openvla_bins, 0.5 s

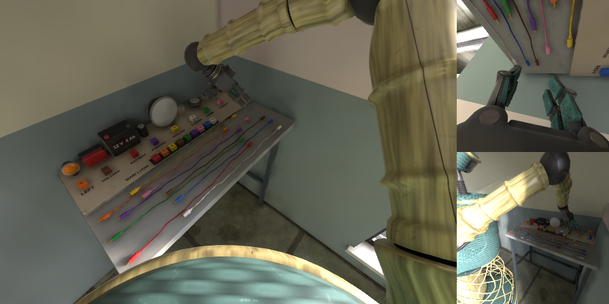R 51 -228 768, 65 34 68, -32 -69 65, 54. Base. Camera 567, 0 -68 -74

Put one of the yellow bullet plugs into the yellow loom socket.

116 135 173 142 98 61 122 128 128 128
